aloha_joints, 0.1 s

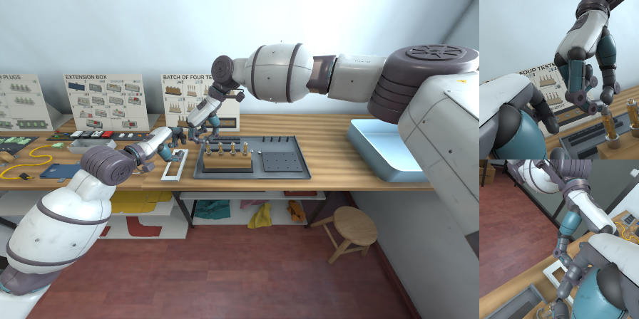R joints 126 18 -100 80 128 -63 -62, 722 130 154, -1 -2 -100, -40 92 -2, 0, tips 24 44 134, 27 71 135, 9 55 79. L joints 39 42 -7 128 37 -50 32, 703 218 134, 45 -40 -80, -85 7 -52, 10, tips 24 -36 133, 26 -80 135, 9 -54 92. Torso joints 392. Base. Head 0 45. Camera 232 0 545, 71 0 -71, 0 -100 0
[0.676, 0.736, -0.119, 2.232, 0.651, -0.880, 0.556, 0.09, 0.024, -0.036, 0.133, 0.026, -0.080, 0.135, 0.009, -0.054, 0.092, 2.196, 0.320, -1.744, 1.398, 2.243, -1.106, -1.086, 0.00, 0.024, 0.044, 0.134, 0.027, 0.071, 0.135, 0.009, 0.055, 0.079, 0.392, 0.000, 0.000, 0.000, 0.000, 0.786]

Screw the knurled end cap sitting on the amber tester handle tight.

[0.673, 0.736, -0.120, 2.230, 0.649, -0.878, 0.556, 0.09, 0.024, -0.036, 0.133, 0.026, -0.080, 0.135, 0.008, -0.054, 0.092, 2.274, 0.393, -1.853, 1.563, 2.131, -0.802, -0.663, 0.00, 0.025, 0.051, 0.130, 0.028, 0.065, 0.132, 0.009, 0.056, 0.079, 0.393, 0.000, 0.000, 0.000, 0.000, 0.786]
